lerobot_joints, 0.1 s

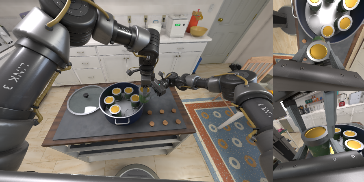R joints 83 22 -121 68 15 68 -106, 538 -29 217, -46 86 -21, 88 47 1, 69. L joints 118 -11 -126 81 -53 33 -87, 538 -27 260, 1 0 -100, 100 -1 1, 72. Torso joints 809. Camera 130 3 684, 68 3 -73, 4 -100 0
{"right_j1.pos": 82.6, "right_j2.pos": 22.4, "right_j3.pos": -121.0, "right_j4.pos": 68.0, "right_j5.pos": 15.4, "right_j6.pos": 68.0, "right_j7.pos": -106.0, "right_grip.pos": 62, "left_j1.pos": 118.3, "left_j2.pos": -10.5, "left_j3.pos": -125.6, "left_j4.pos": 80.8, "left_j5.pos": -53.3, "left_j6.pos": 33.3, "left_j7.pos": -87.2, "left_grip.pos": 66, "t1.pos": 809.2}

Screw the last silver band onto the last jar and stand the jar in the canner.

{"right_j1.pos": 81.8, "right_j2.pos": 16.9, "right_j3.pos": -120.7, "right_j4.pos": 58.0, "right_j5.pos": 14.9, "right_j6.pos": 80.9, "right_j7.pos": -106.4, "right_grip.pos": 53, "left_j1.pos": 118.6, "left_j2.pos": -10.5, "left_j3.pos": -126.3, "left_j4.pos": 81.5, "left_j5.pos": -52.0, "left_j6.pos": 33.2, "left_j7.pos": -115.2, "left_grip.pos": 57, "t1.pos": 809.6}
